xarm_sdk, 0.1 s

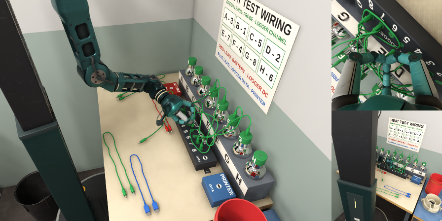R 425 -168 95, 57 -56 -60, 41 83 -37, 0, tips 0 -10 137, 5 3 135, -9 5 137. Base. Camera -55 -745 797, 39 65 -65, 86 -51 1
arm.set_servo_cartesian([424.7, -167.5, 95.4, -148.3, 44.7, 177.0])
arm.set_gripper_position(2)
arm.move_thumb(0.0, -9.6, 137.2)
arm.move_index(4.9, 2.8, 134.6)
arm.move_middle(-8.8, 5.1, 137.4)
base.move(0.0, 0.0, 0.0)

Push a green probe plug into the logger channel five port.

arm.set_servo_cartesian([425.1, -167.5, 95.2, -148.4, 44.6, 177.0])
arm.set_gripper_position(31)
arm.move_thumb(0.0, 6.9, 123.7)
arm.move_index(-12.1, -7.1, 119.6)
arm.move_middle(11.2, -5.9, 118.4)
